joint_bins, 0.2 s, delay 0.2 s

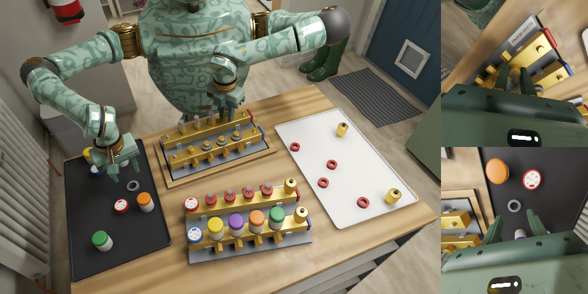R joints 119 43 -100 92 -114 110 -12, 558 -235 84, -1 0 -100, 43 -90 0, 52. L joints 134 26 -106 128 135 -86 82, 364 72 77, 0 0 -100, 63 77 0, 24. Torso joints 216. Base. Camera 1056 15 767, -63 3 -78, 10 99 -4

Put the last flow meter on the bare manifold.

128 128 128 128 128 128 128 120 111 130 144 128 130 107 50 1 128 128 128 128
